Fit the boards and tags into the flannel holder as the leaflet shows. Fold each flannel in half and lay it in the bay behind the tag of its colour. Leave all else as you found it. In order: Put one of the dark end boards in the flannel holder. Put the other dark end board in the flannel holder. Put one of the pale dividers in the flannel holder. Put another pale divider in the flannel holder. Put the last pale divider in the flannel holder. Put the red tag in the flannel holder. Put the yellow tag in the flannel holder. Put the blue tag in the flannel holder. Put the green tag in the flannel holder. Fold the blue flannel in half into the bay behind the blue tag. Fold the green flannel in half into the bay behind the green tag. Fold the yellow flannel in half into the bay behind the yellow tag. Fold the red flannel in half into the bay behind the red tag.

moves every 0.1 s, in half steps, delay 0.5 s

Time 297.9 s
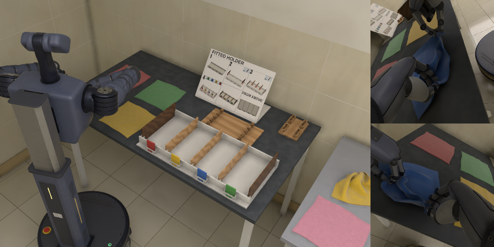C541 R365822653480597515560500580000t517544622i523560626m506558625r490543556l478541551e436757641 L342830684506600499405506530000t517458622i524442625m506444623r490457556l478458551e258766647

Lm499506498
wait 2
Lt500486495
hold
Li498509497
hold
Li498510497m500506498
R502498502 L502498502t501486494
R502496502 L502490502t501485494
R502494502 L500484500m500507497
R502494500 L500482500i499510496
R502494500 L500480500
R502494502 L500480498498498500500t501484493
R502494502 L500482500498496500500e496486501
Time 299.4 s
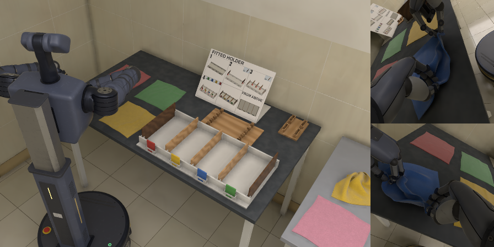C541 R365822653479597515560500580000t517544622i523560626m506558625r490543556l478541551e436757641 L342829684506600499405506530000t517458622i523442625m506445623r490457556l478458551e258765647

R502494502 L500484502498494500500
R503490504502498502500 L500486500498492502500
R505488507 L500486500496490501500
R509488509 L500488502496486501500
R509488509 L500488502494484501500
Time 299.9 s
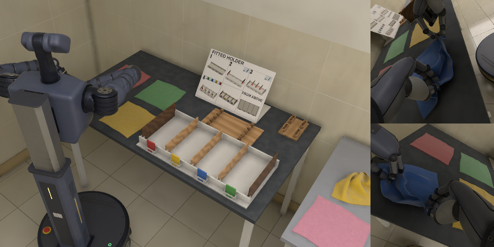C541 R366820654480597515560500580000t517544622i523560626m506558625r490543556l478541551e436756641 L342824684506600498404506528000t517458623i524443625m506445624r490457556l478458551e257763647

R507488509 L500488502494486501500
R507490509502498502500 L500486502496486501500
R507490509 L498486500496484501500
R509488509 L500486500494484501500
R509488509 L500488502494486501500
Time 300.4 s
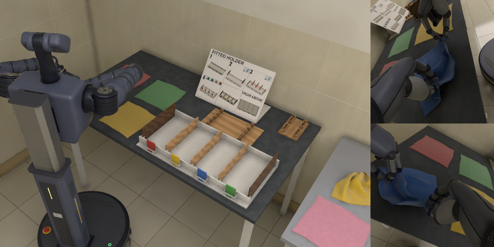C541 R367817656478596516560500580000t517544622i523560626m506558625r490543556l478541551e439754641 L342821684505600495402506518000t517458623i524443625m506445624r490457556l478458551e255761646

R507488509502500502500 L500488502496486501500
R507490509502498502500 L500486502496486501500
R507490509 L498486500494486501500
R507488509 L498488500494484501500
R509488509502500502500 L500488502496484501500
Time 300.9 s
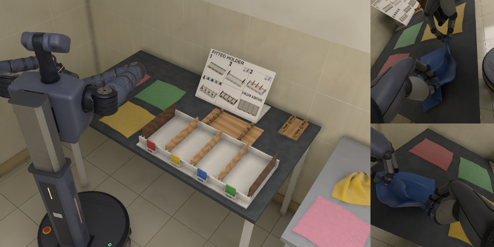C541 R369814658477596516559500581000t517544622i523560626m506558625r490543556l478541551e443751640 L342817684505599490400505502000t517458623i524443625m506445624r490457556l478458551e254759646

R509488509 L500486502496486501500
R507488507 L500486500496486501500
R505488507 L500488500494484501500
R505486507 L498488502494484501500
R507480507 L498486502496486501500
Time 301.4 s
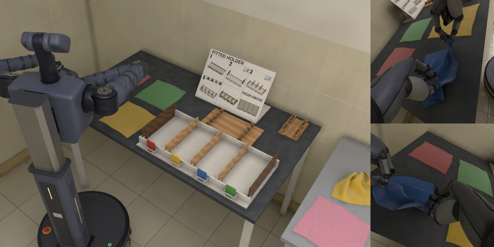C541 R371811661476596517558500581000t517544622i523560626m506558625r490543556l478541551e445749640 L341814684505599486401503489000t516458623i524443625m506445624r490457556l478458551e252758645

R507472507 L502484502496486501500
R507466507500502500500 L505472507496484500500e500482504
R507460509500504500500 L507460511496482500500
R507454509500506500500 L508454515496482500500
R507452509500506500500 L512448518496482498500
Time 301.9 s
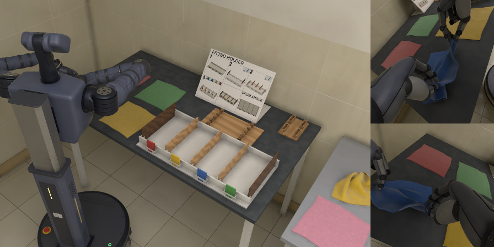C541 R373807663475595518558500581000t517544622i523560626m506558625r490543556l478541551e449745639 L341809685506598482404501473000t516458623i524443625m506445624r490457556l478458551e250755644

R509452511500504500500 L512448518496480498500
R509452511500504500500 L512448518496480498500
R509450511500506500500 L514446518496482498500
R509450511500506500500 L512446518496482498500
R507452509500504500500e505462495 L512446518498480498500
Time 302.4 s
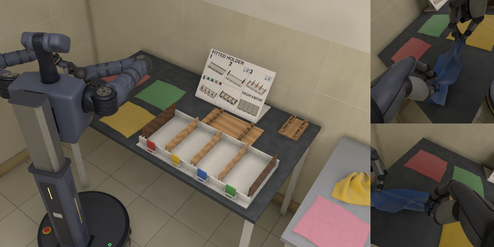C541 R375795666476595519561500579000t517544622i523560626m506558625r490543556l478541551e451739638 L344798688510597479409500458000t516458623i524444625m506445624r490457556l478458551e250751645

R507452509500504500500e503448492 L512448518498480498500
R509454509500506500500e501456492 L512448516496482498500
R507456509e503470492 L510450515496482498500
R505462509500504500500 L510456515498484500500
R505470507 L508464513498486500500
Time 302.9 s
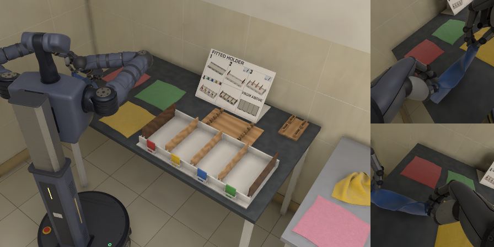C541 R378782669477595520565500576000t517544622i523560626m506558625r490543556l478541551e452730637 L347784693516596479419501441000t516458623i524444625m506445624r490457556l478458551e252746647

R503478504e503480494 L507474509498490500500e505482505
R503484504502502500500e501478494 L505480505498494498500
Re500486496
R500496500
hold
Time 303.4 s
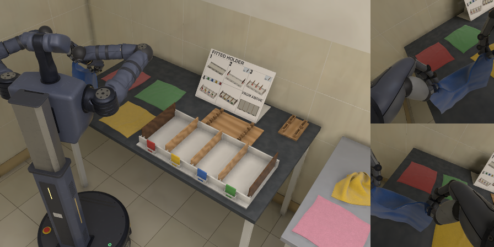C541 R379771671477595520568500574000t517544622i523560626m506558625r490543556l478541551e453722635 L350772697521595479429500430000t515458623i524445624m506445624r490457556l478458551e255742650

R500500500
hold
hold
hold
hold
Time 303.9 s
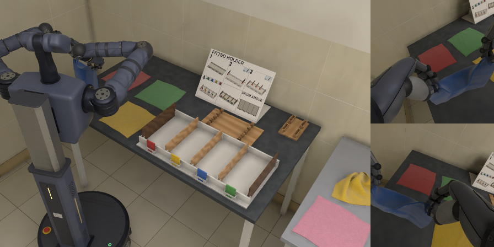C541 R380768672477595521568500573000t517544622i523560626m506558625r490543556l478541551e453718634 L351769698523595479432500427000t515458623i524445624m506445624r490457556l478458551e255740651

hold
L500498500
hold
hold
hold
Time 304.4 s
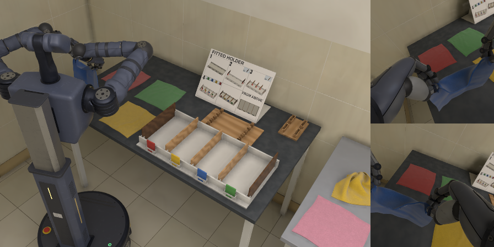C541 R380768672477595521568500573000t517544622i523560626m506558625r490543556l478541551e453718634 L351769698523595479431500427000t515458623i524445624m506445624r490457556l478458551e255740651

hold
hold
hold
hold
hold
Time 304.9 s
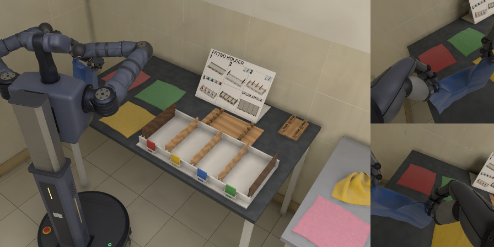C541 R380768672477595521568500573000t517544622i523560626m506558625r490543556l478541551e453718634 L351768698523595479431500427000t515458623i524445624m506445624r490457556l478458551e255740651

hold
hold
hold
hold
hold
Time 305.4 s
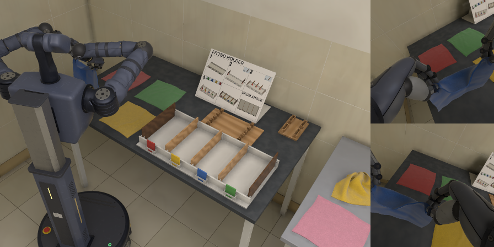C541 R380768672477595521568500573000t517544622i523560626m506558625r490543556l478541551e453718634 L351768698523595479431500427000t515458623i524445624m506445624r490457556l478458551e255740651

hold
hold
hold
hold
hold
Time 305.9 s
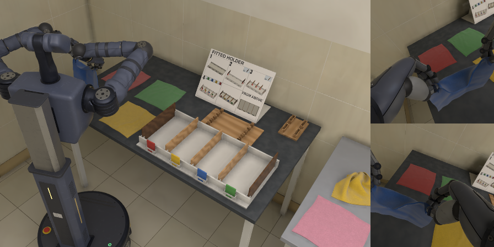C541 R380768672477595521568500573000t517544622i523560626m506558625r490543556l478541551e453718634 L351768698523595479431500427000t515458623i524445624m506445624r490457556l478458551e256740651

hold
R502492502 L500494504
R501484506498500500500 L499488510502500502500
R500476512 L500480514
R500472514 L500478516
R500468516500502498500 L498474520
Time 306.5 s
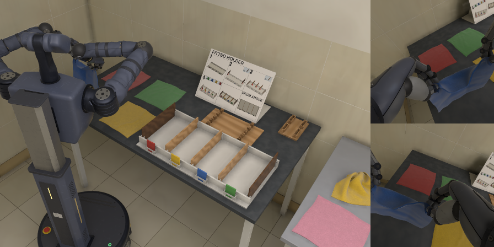C541 R380768672477595521568500573000t517544622i523560626m506558625r490543556l478541551e453718634 L351768698523595479431500427000t515458623i524445624m506445624r490457556l478458551e255740651

R502464518 L497470522502502502500
R502462518498500498500 L497466524
R502462518 L499466524
R502462516 L499468524502500500500
R502462516500502500500 L497472522502500502500
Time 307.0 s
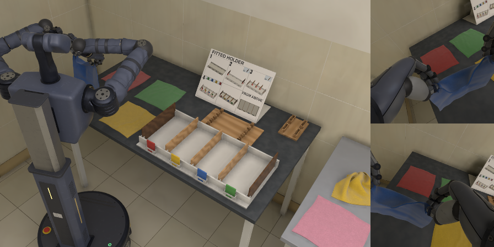C541 R380763674478595520568500573000t517544622i523560626m506558625r490543556l478541551e453716633 L351764701522595479431500427000t515458623i524445624m506445624r490457556l478458551e257738652

R500468514 L498474518
R500474512e493474493 L498478516
R501480510500500498500e493468489 L500484512502500500500
R501486506e493476491 L501488508
L500492504
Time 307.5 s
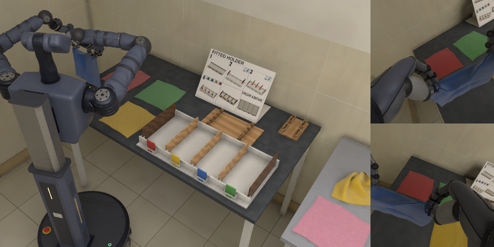C541 R381752680479596520569500573000t517544622i523560626m506558625r490543556l478541551e451711632 L350755708521596480431500428000t515458623i524445624m506445624r490457556l478458551e262735655

hold
R500500500 L500500500
hold
hold
R500500500 B500500498
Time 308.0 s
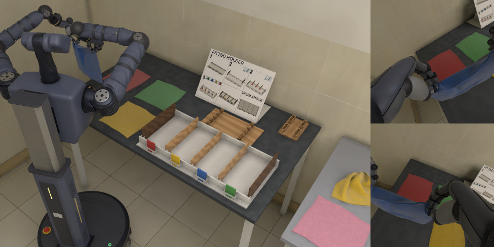C541 R381746682480596520569500572000t517544622i523560626m506558625r490543556l478541551e450705630 L350750712520596481431500428000t515458623i524445624m506445624r490457556l478458551e265732657

B500500493
B500500486
B500500479
R504500499 B500500472
L504500500500502500500 B500500465
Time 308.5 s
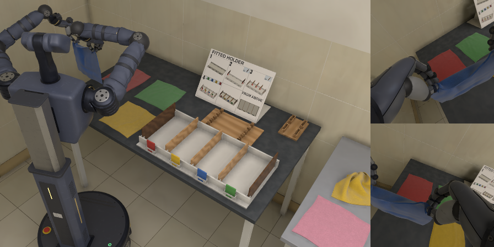C541 R381746682480596520569500572000t517544622i523560626m506558625r490543556l478541551e450705630 L350750712520596481431500428000t515458623i524445624m506445624r490457556l478458551e265733657

R502498498498502500500i498487496 B500500458
B500500452
R502500500500500500500 L502498498 B500500447
Rm499490495 B500500442
R502500498 B500500436
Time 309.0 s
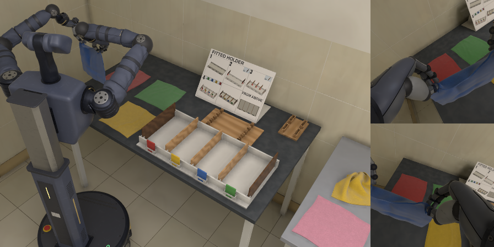C541 R392747680482596521576500565000t516544622i523560626m506558625r490543556l478541551e456705622 L364750712518596479424500435000t516458623i524445624m506445624r490457556l478458551e274733665

B500500432
B500500428
B500500425
B500500423
L502500498 B500500421
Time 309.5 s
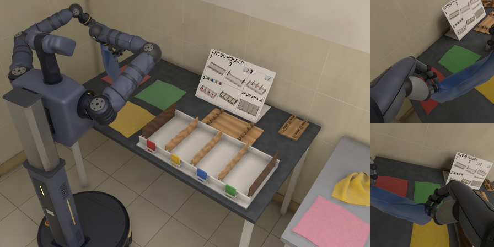C541 R418747670487596524588500547000t516543622i523559626m506558625r490543556l478541551e467705600 L397750708513596476412500453000t516458623i524445624m506445624r490457556l478458551e300733681

B500500419
B500500418
B500500418
R500498498 B500500418
B500500419
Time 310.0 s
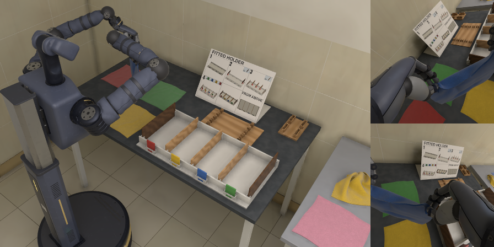C541 R445747651494596527597500523000t515543622i523559626m505558625r490543556l478541551e474705574 L435750693506596473403500477000t516458623i524445624m506445624r490457556l478458551e329733691

Rm500490495 B500500421
Rt503513495 L498498500 B500500424
R498500500 B500500427
B500500430
B500500434
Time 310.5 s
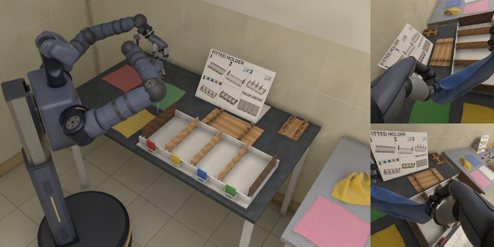C541 R470746620502596527600500491000t515543622i523559626m505558625r490543556l478541551e474705537 L473750662498596472400500509000t517458623i524444624m506446624r490457556l478458551e373733694

B500500439
Rt503514494 B500500445
L498500502 B500500450
B500500456
B500500462
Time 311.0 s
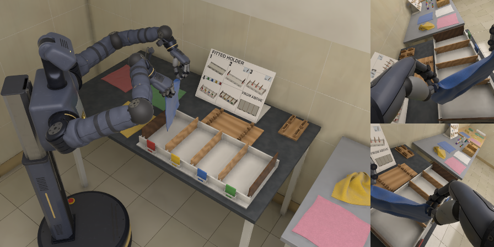C541 R484746583510596525592500461000t514543622i523558626m506558625r490543556l478541551e460705500 L500750622489596474408500539000t517458623i524444625m506446623r490457556l478458551e418733681

R500500502 B500500469
L500500502 B500500476
B500500483
R500498504 L500500504 B500500490
B502500497
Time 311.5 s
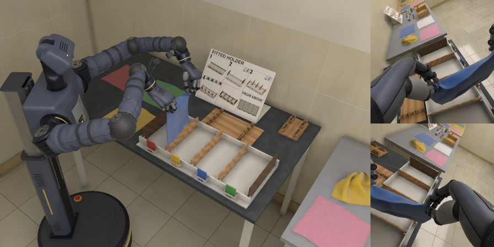C541 R486746559515596523583500445000t514543622i523558626m506558625r490543556l478541551e448705482 L509750595485596477417500555000t517458623i524444625m506446623r490457556l478458551e440733668

R498500502 B510500500
L500500502 B522500501
B536500501
B547500501
B554500500
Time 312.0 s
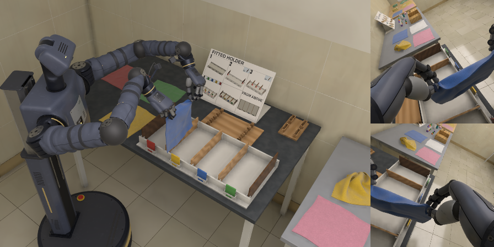C541 R486746552516596522580500440000t514543622i523558626m506559625r490543556l478541551e444705478 L511750587484596478420500560000t517458623i524444625m506446623r490457556l478458551e446733664

B557500500
B557500500
B554500501
R498498500 B547500501
B536500500
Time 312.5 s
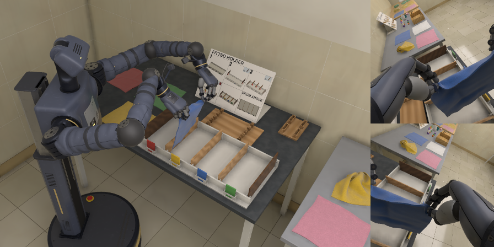C541 R507747550516596522580500440000t514543622i523558626m506559625r490543556l478541551e464705476 L532750585484596478420500560000t517458623i524444625m506446623r490457556l478458551e467733662

B523500500
hold
hold
hold
hold
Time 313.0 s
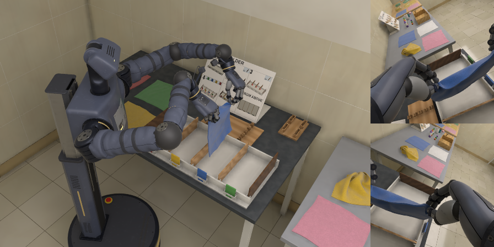C541 R535747548516596522580500440000t514543622i523558626m506559625r490543556l478541551e492705473 L560751583483596478420500560000t517458623i524444625m506446623r490457556l478458551e494733660

hold
hold
hold
hold
hold
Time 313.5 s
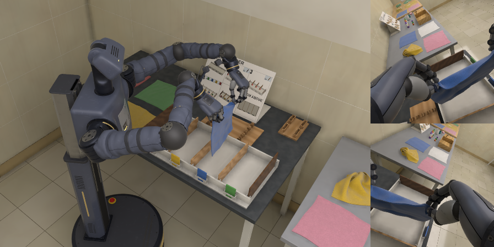C541 R536746548517596522580500440000t514543622i523558626m506559625r490543556l478541551e494705473 L561750583484596478420501560000t517458623i524444625m506446623r490457556l478458551e496733660

hold
hold
hold
hold
hold
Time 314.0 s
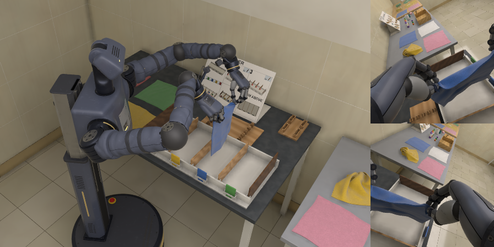C541 R536746548516596522580500440000t514543622i523558626m506559625r490543556l478541551e494705473 L561750583484596478420500560000t517458623i524444625m506446623r490457556l478458551e496733660

hold
hold
hold
hold
hold
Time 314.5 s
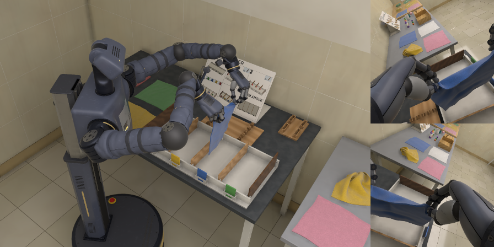C541 R536746548516596522580500440000t514543622i523558626m506559625r490543556l478541551e494705473 L561750583484596478420500560000t517458623i524444625m506446623r490457556l478458551e496733660

hold
hold
hold
hold
hold
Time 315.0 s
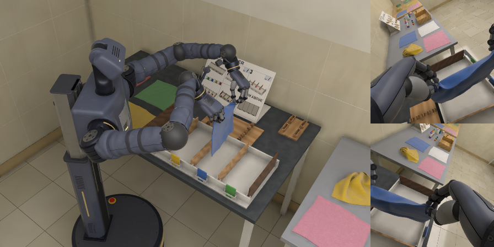C541 R536746548516596522580500440000t514543622i523558626m506559625r490543556l478541551e494705473 L561750583484596478420500560000t517458623i524444625m506446623r490457556l478458551e496733660

hold
hold
hold
hold
hold
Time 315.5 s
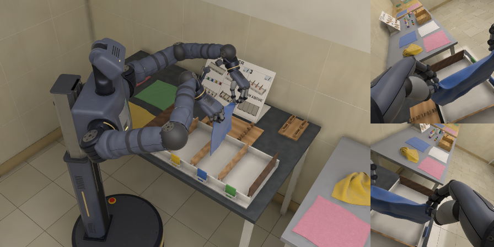C541 R536746548516596522580500440000t514543622i523558626m506559625r490543556l478541551e494705473 L561750583484596478420500560000t517458623i524444625m506446623r490457556l478458551e496733660

hold
hold
hold
R498506502 L498506500
R496512503 L496512501
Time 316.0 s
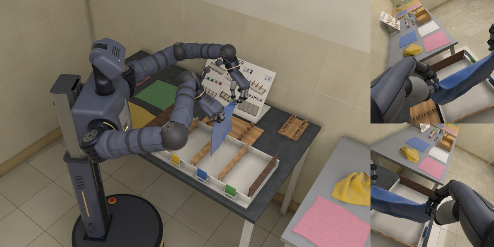C541 R536746548516596522580500440000t514543622i523558626m506559625r490543556l478541551e494705473 L561750583484596478420500560000t517458623i524444625m506446623r490457556l478458551e496733660

R494516503500502500500 L496514503500502500500
R492518503 L496516503
R491522505500502500500 L494520503500502500500
R491524505 L494522503500502500500
R489526505500502500500 L494522503500502500500
R489528507500504500500 L494524503500504500500
R489526507 L494524503
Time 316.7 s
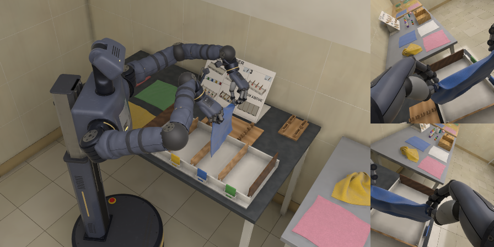C541 R536749549516596522580500440000t514543622i523558626m506559625r490543556l478541551e494705474 L561752583484596478420500560000t517458623i524444625m506446623r490457556l478458551e495734661

R489526507500502500500m500489495 L494524503500502500500
R489526507500502500500 L492524503
R489526505500502500500 L491524505500502500500
R489526505500502500500 L491526505
R489526507500502500500 L491524505500502500500
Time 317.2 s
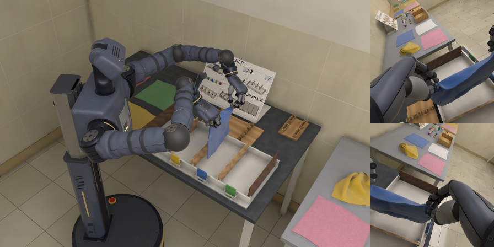C541 R533757550517596521578500438000t514543622i523558626m506559625r490543556l478541551e496709476 L559759584483596478422500562000t517458623i524444625m506446623r490457556l478458551e493738663

R489526509500502500500 L493522505
R489526509500502500500 L493524505500502500500
R489526507 L491524505
R489524507500502500500 L491522505500502500500
R489522507 L493520505
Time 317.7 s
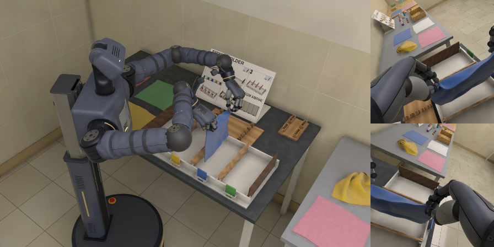C541 R530763552518596521577500437000t514543622i523558626m507558626r490543556l478541551e498711478 L557766585483596478423500563000t517458623i524444625m506446623r490457556l478458551e491740665

R491522507 L494516503500502500500
R493518505500502500500 L494516503
R493514505 L496514503
R493512505 L498510504e498498502
R496510503 L498508502e500494500
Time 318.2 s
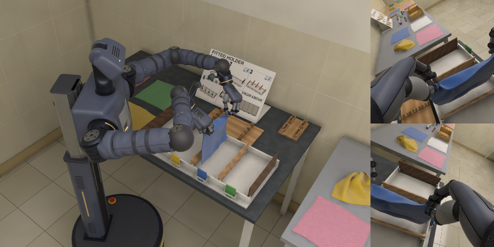C541 R527771554518596521576500435000t514543622i523558626m507558626r490543556l478541551e500715482 L555773587482596479424500565000t517458623i524444625m506446623r490457556l478458551e489744667

R498506500 L498506500500502500500
L498502500
hold
hold
hold
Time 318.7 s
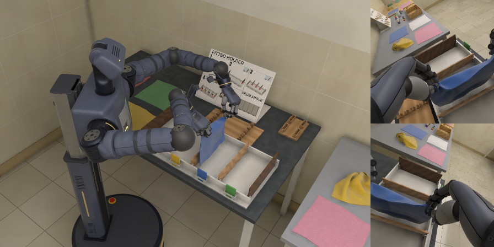C541 R525775556518596521575500434000t514543622i523558626m507558626r490543556l478541551e501716484 L554776588482596479424500565000t517458623i524444625m506446623r490457556l478458551e487744669

hold
hold
R498500500
hold
hold
